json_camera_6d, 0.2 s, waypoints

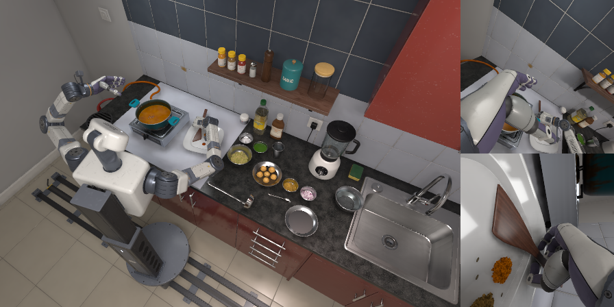R -200 -185 1879, 11 4 99, -98 -18 12, 15, tips 17 26 107, 17 68 107, 6 43 74, -10 40 66, -21 39 60. L -553 -338 1373, 92 18 36, 10 77 -63, 96, tips 15 12 123, 21 -106 124, 4 -106 125, -13 -107 122, -28 -104 102. Base. Camera 2275, 1 -60 -80
{"right": {"position": [-0.200, -0.185, 1.879], "rotation": [-0.182, 0.983, -0.019, -0.977, -0.179, 0.118], "gripper": 0.015, "thumb": [0.017, 0.026, 0.107], "index": [0.017, 0.068, 0.107], "middle": [0.006, 0.043, 0.074], "ring": [-0.010, 0.040, 0.066], "little": [-0.021, 0.039, 0.060]}, "left": {"position": [-0.553, -0.338, 1.373], "rotation": [0.386, -0.609, -0.693, 0.095, 0.773, -0.627], "gripper": 0.096, "thumb": [0.015, 0.012, 0.123], "index": [0.021, -0.106, 0.124], "middle": [0.004, -0.106, 0.125], "ring": [-0.013, -0.107, 0.122], "little": [-0.028, -0.104, 0.102]}, "base": [0.000, 0.000, 0.000]}

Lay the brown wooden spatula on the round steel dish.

{"right": {"position": [-0.200, -0.185, 1.880], "rotation": [-0.181, 0.983, -0.019, -0.977, -0.177, 0.120], "gripper": 0.008, "thumb": [0.017, 0.031, 0.107], "index": [0.017, 0.064, 0.108], "middle": [0.006, 0.043, 0.074], "ring": [-0.010, 0.041, 0.066], "little": [-0.021, 0.039, 0.060]}, "left": {"position": [-0.553, -0.338, 1.373], "rotation": [0.387, -0.609, -0.693, 0.095, 0.773, -0.627], "gripper": 0.096, "thumb": [0.015, 0.012, 0.123], "index": [0.021, -0.106, 0.124], "middle": [0.004, -0.106, 0.125], "ring": [-0.013, -0.107, 0.122], "little": [-0.028, -0.104, 0.102]}, "base": [0.000, 0.000, 0.000]}
